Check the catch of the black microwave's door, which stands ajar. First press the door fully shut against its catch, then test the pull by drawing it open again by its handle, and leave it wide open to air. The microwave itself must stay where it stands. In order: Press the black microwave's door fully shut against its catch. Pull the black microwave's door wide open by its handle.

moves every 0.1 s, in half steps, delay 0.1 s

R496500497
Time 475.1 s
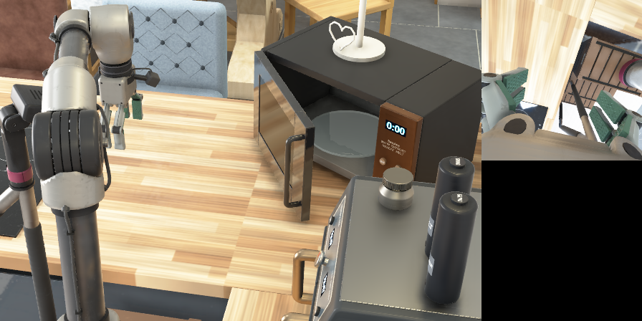C534 R437728610500600501480501402112

R511508504499500498500
R530520512499500494493
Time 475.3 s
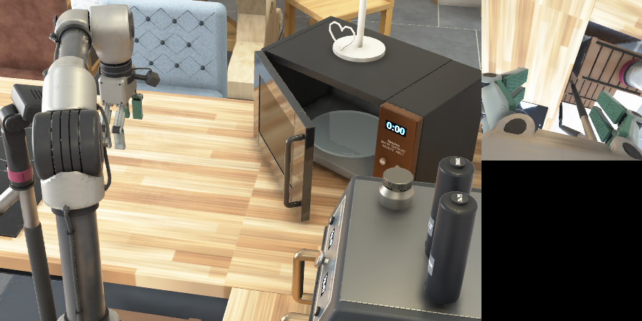C534 R437728610500600501480501402112

R554532526499498487500
R572542532497498484487
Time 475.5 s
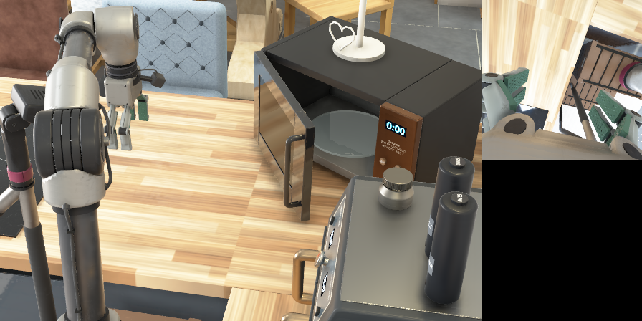C534 R442731612503600500480501402105

R584546538498498481500
R587548539497496479493
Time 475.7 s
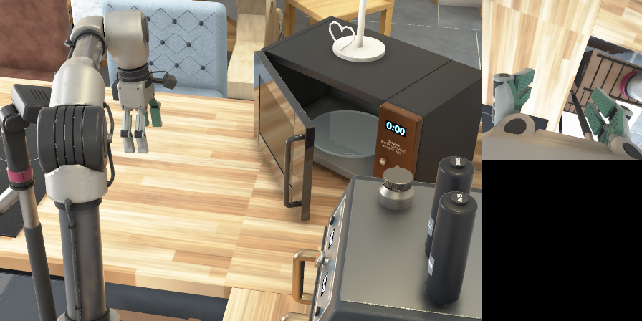C534 R450735616508600499481500402097

R585548540498496477500
R587548539498496477493
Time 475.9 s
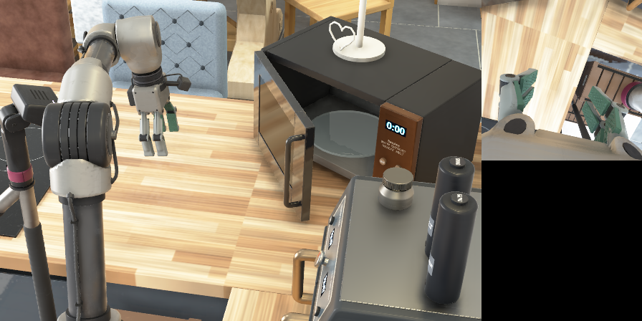C534 R459740620515599498483500401090

R587548539498498477500
R587548539498498477493
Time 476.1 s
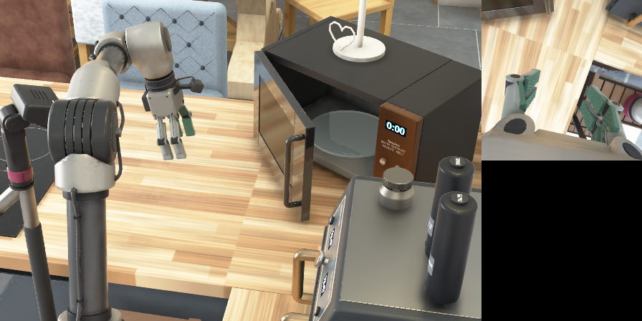C534 R468745625522597497484501401083

R585550540497496475500
R587548539497496475496
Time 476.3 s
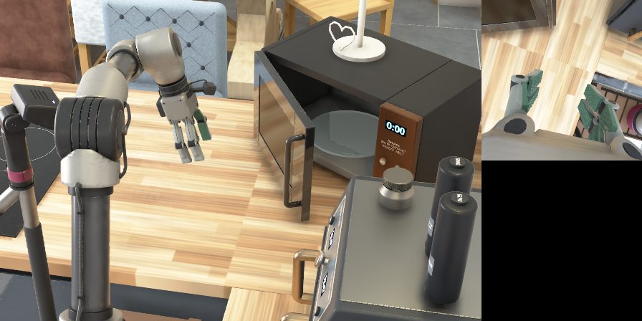C534 R477750629530595496484501401076

R587550539497496475500
R587550539497496475500
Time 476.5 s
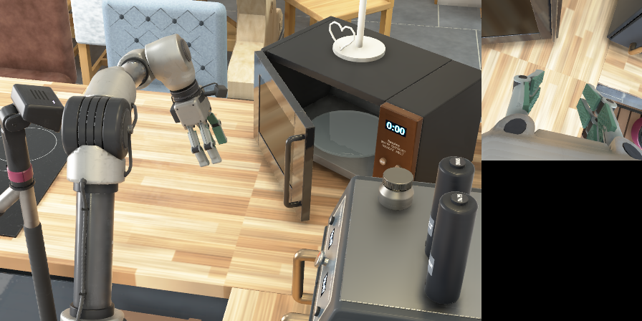C534 R486754633537593495486500401071

R586550537497496475500
R584552534498496472500
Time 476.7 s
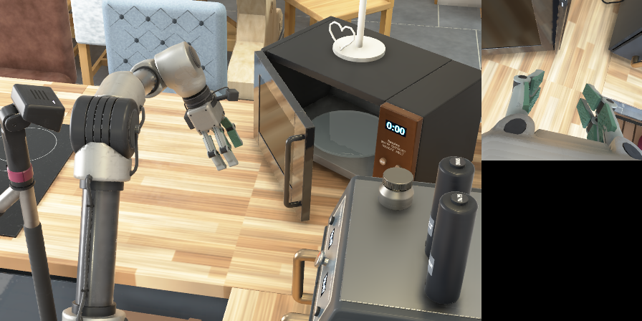C534 R495760637545589494487500401071

R572548526499496474500
R552540518500496480500
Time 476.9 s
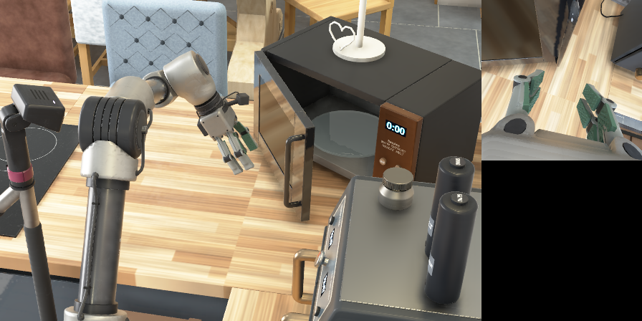C534 R504765641553585493488499401071

R528524509499498489500
R510510502
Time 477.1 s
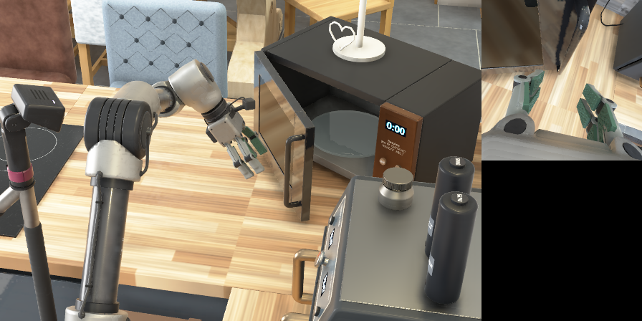C534 R509769642557582493489500401071

R500502500501498497500
hold
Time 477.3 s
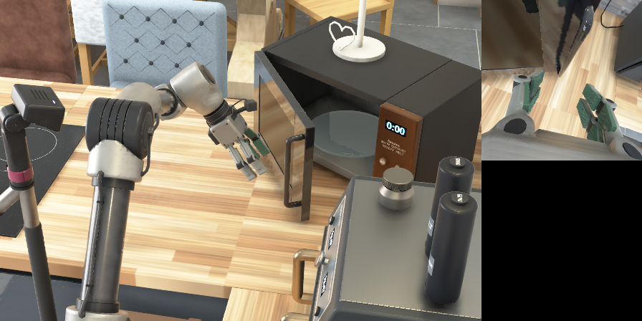C534 R510769643558581493489499401071

R497500499502500499489
R505514497
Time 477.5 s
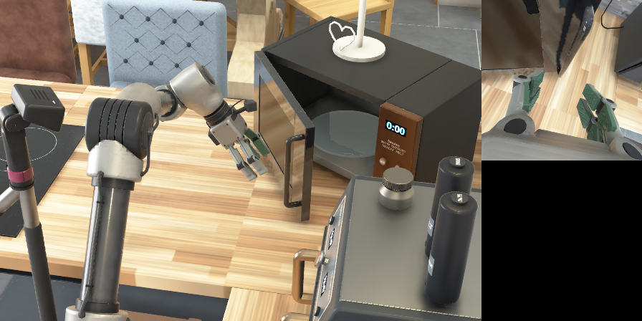C534 R510769643558581494490500401071

R522536496500500500471
R540558495
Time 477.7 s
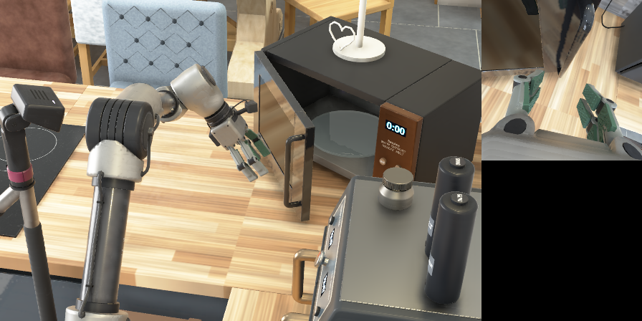C534 R511771643558581494489500401071

R548568493
R545566492
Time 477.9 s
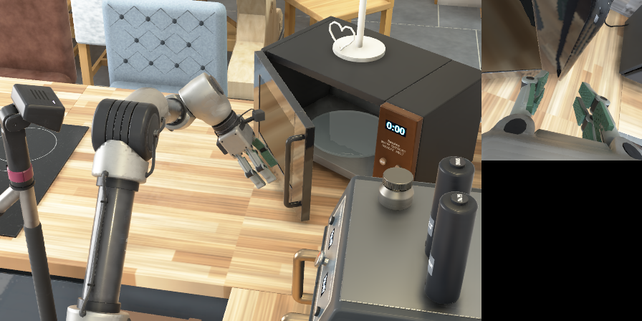C534 R516777642558581494489500401046

R539556493
R531544495
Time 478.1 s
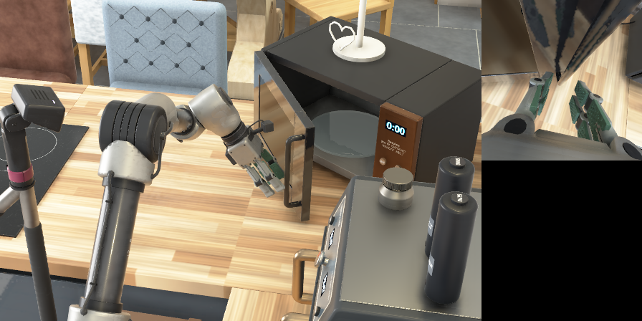C534 R521784642558581493489500401042

R524538495
R516526497
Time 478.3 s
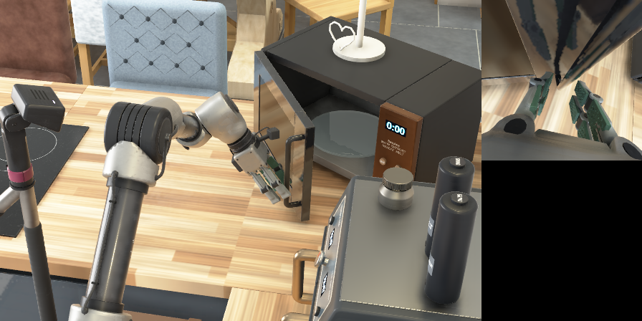C534 R524788641558581494489500401042

hold
hold
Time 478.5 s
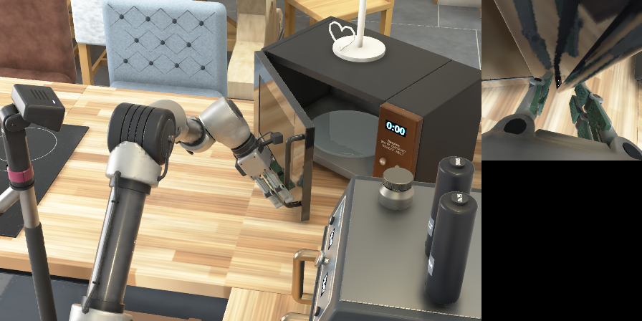C534 R526791641558581494490500401042

R497498499502500499460
R497500499502500499460
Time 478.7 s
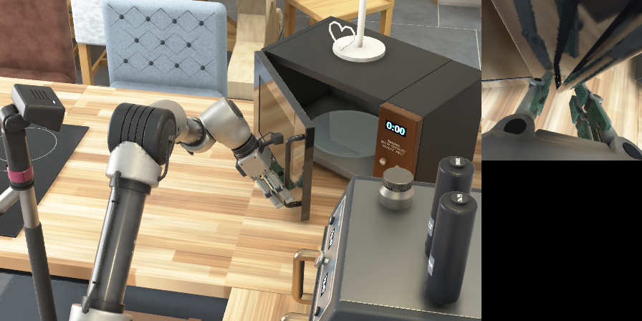C534 R526791641558581494490500401042

R497500499500500500460
hold
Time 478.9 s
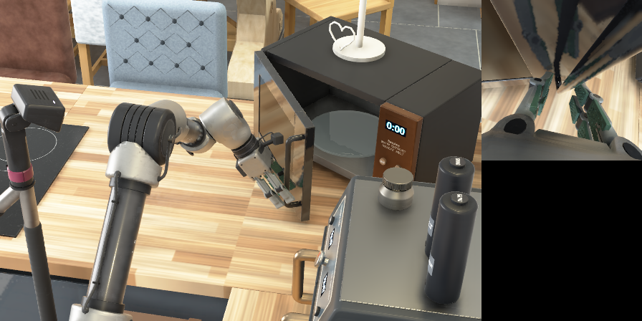C534 R526791641558581494489500401042

hold
R496500497499500498467
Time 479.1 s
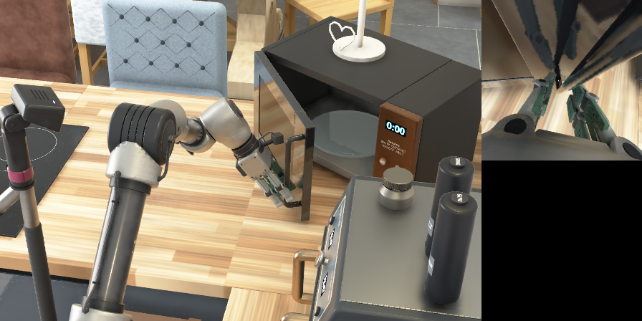C534 R526791641558581494490500401032

hold
hold
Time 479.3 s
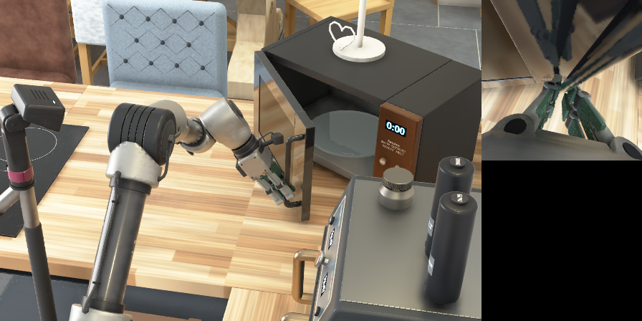C534 R526791641559581493489500401013

hold
hold
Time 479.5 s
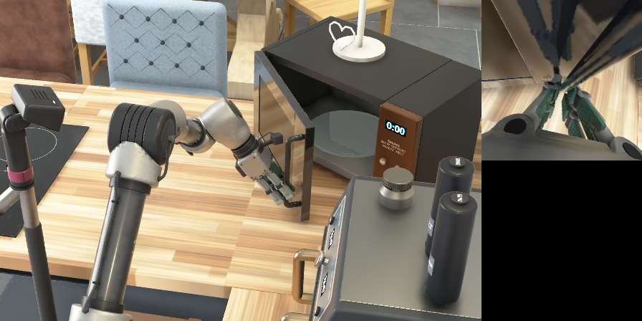C534 R526791641559581493489500401013

hold
hold
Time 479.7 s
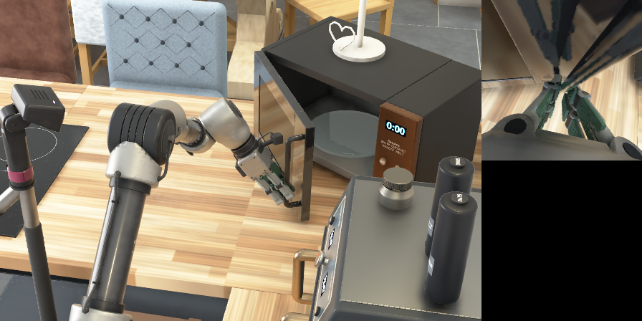C534 R526791641559581493489500401013

R522500505500494500500
R549500510500488500500
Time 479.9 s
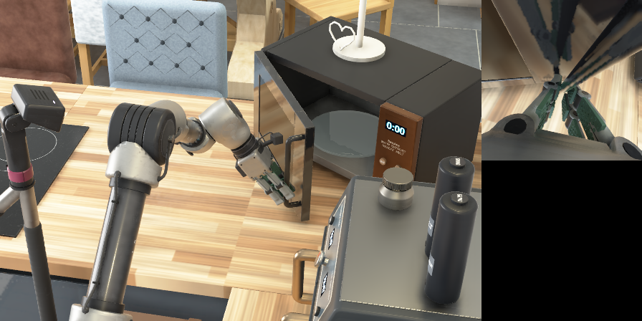C534 R526791641559581494490500401013

R575500518503482501500
R583500523502478499500
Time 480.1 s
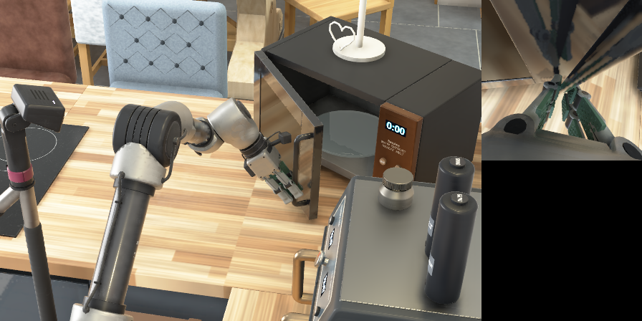C534 R532791643559581497495499400013

R589500531500474500500
R587502535500472500500
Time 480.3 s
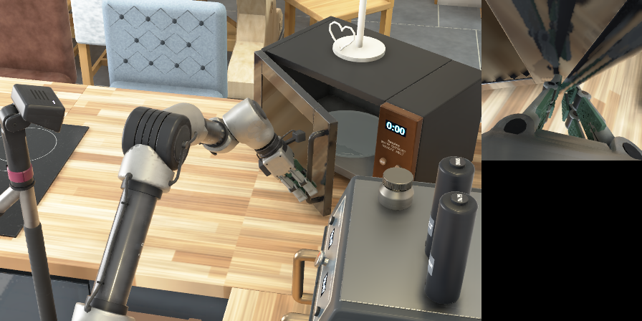C534 R542791645558581502504500400013

R585502540502470499500
R580502544501472497500
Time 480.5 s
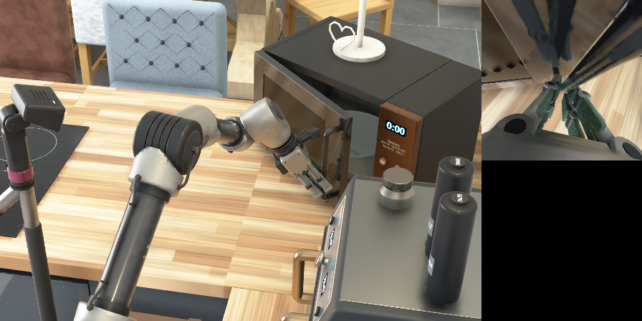C534 R551791649557581508514500401013

R570502542501476497500
R554502536502480499500
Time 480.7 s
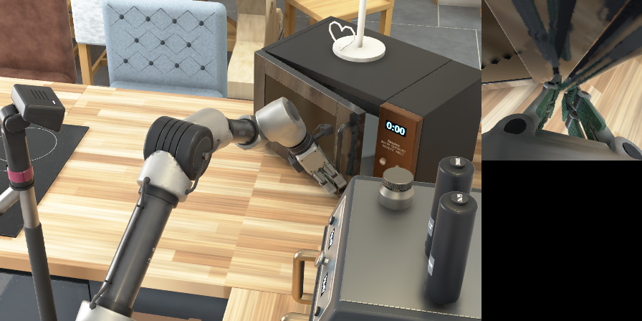C534 R559791653557581513524499403013

R537502527502484499500
R525502521502488499500
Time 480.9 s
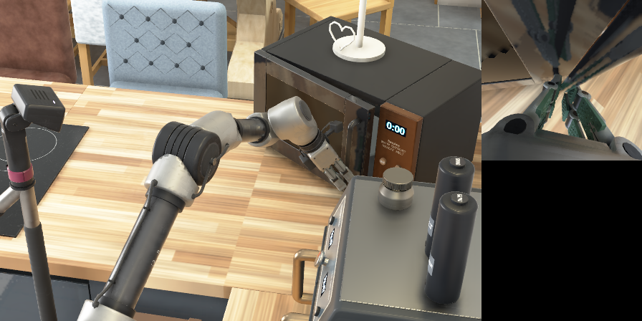C534 R565791657556581517530500405013

R518502516502492499500
R512502512502494499500
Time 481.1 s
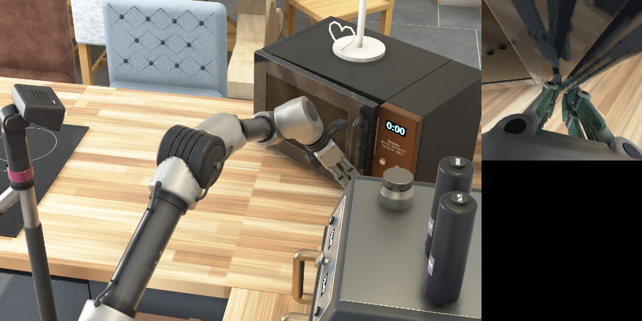C534 R568791659555581520534500406013

R509502509500496500500
R507502510500496500500
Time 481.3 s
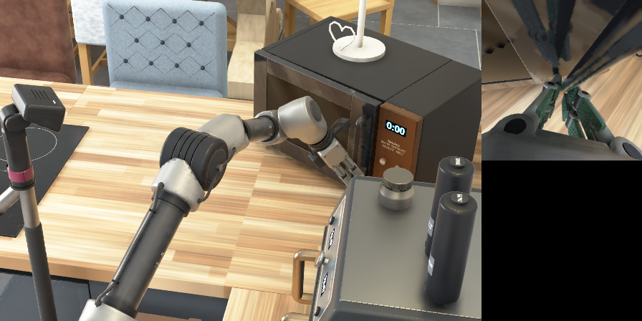C534 R570791660555581521536500407013

R506502508500496500500
R506502508500496500500
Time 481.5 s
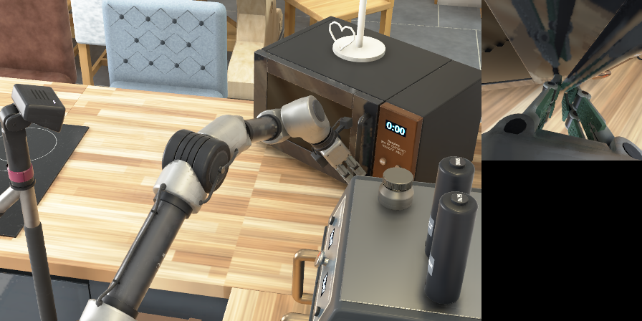C534 R571791661555581522537500407013

hold
R506502508502496499500
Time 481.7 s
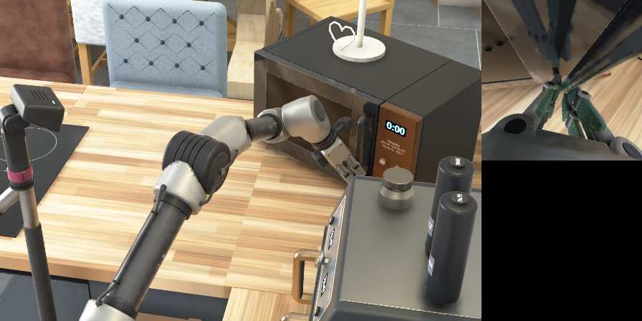C534 R571791661554581522538500407013

hold
hold
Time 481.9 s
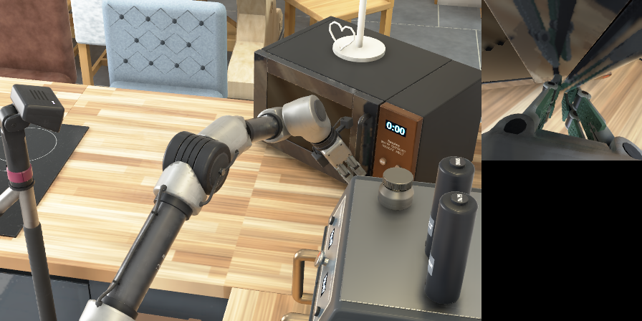C534 R571791661553582522539500408013

R496502500503502496500
R485502492503506496500
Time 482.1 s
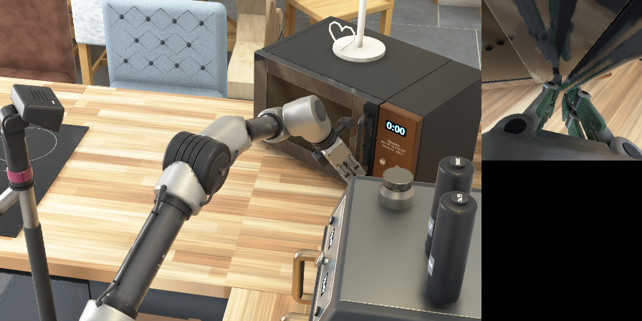C534 R571791661554582522538500408013

R468502479502512499500
R453502469501516502500
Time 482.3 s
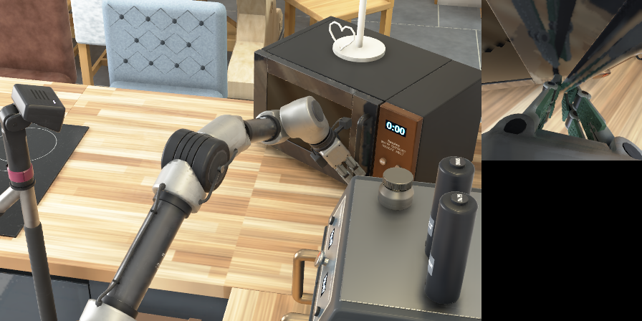C534 R570791661556580521536500407013

R431502457501522502500
R415502449499528503500
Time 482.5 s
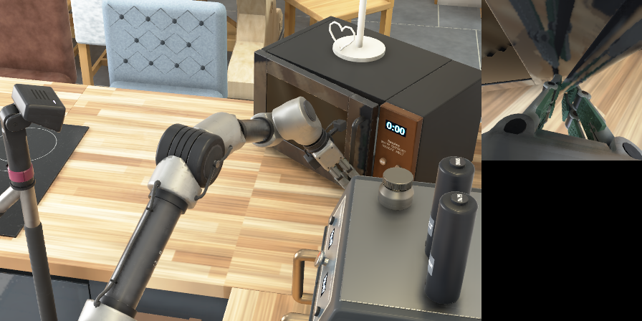C534 R565791657557580518530500405013

R401502449499530503500
R394500452499532503500
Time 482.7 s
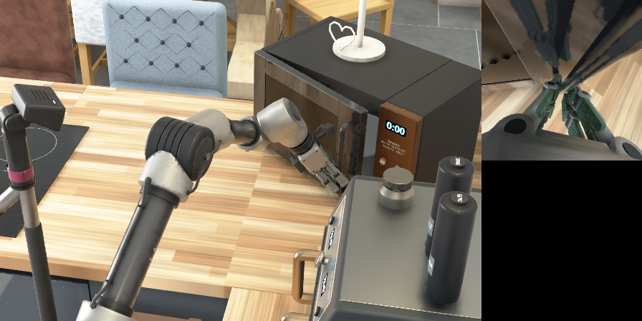C534 R557791652558580512519500402013

R388500457500532500500
R386500465500530500500
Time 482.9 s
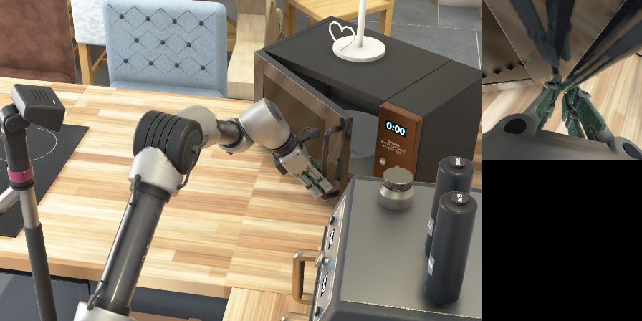C534 R546791647559581504507500400013

R385500472501528502500
R385500476501524502500
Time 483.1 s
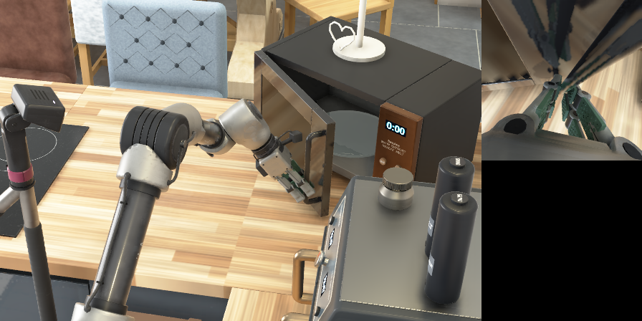C534 R535791643560580498496500400013

R382500484501524502500
R383500490501524502500
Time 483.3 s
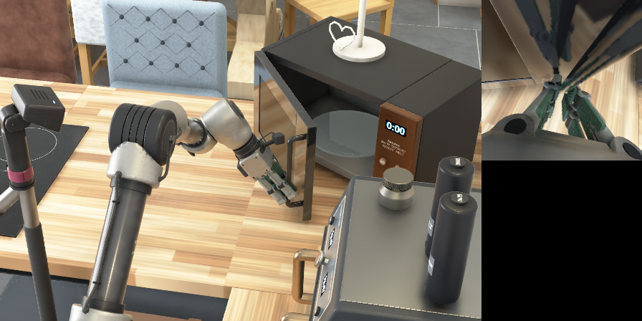C534 R524791641559580493488500401013

R382500498501528502500
R383500504501530502500
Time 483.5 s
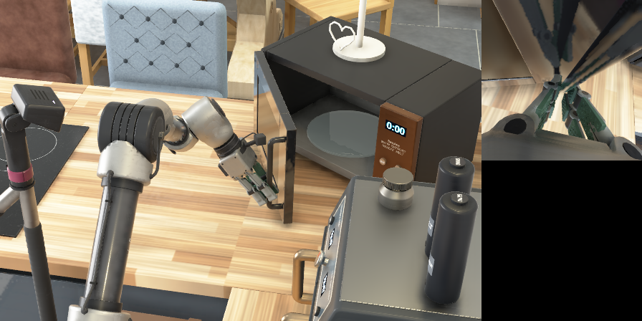C534 R513791640558581487478500402013

R382500513500532500500
R385500518500534500500
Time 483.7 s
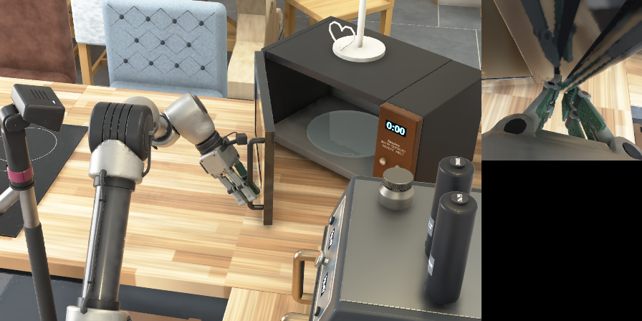C534 R501791640556581480467500406013

R392500524500536500500
R403500528503538501500
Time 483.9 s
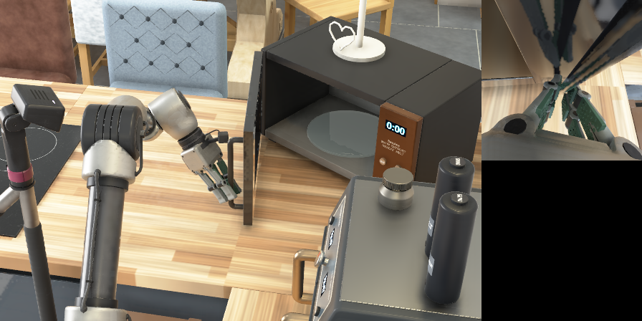C534 R489791642553580473455500411013

R412500530503538501500
R419500533502540499500
